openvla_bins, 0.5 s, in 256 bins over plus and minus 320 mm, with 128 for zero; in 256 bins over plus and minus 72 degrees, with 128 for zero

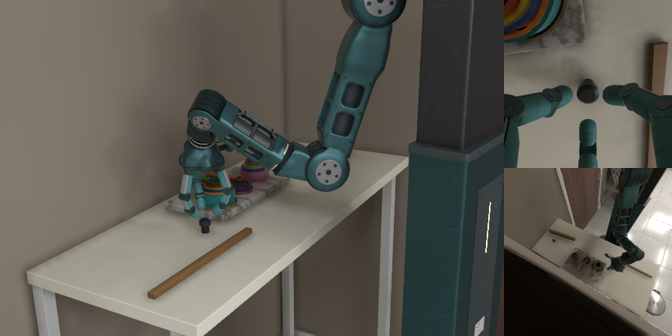R -103 86 1452, 3 95 31, 33 28 -90, 35, tips 0 -26 152, 22 13 153, -22 13 152. Base. Camera 590, -3 -95 -31

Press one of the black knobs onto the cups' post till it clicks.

128 138 131 128 128 128 49 128 130 128 127 127 128 129 127 128 128 128 128
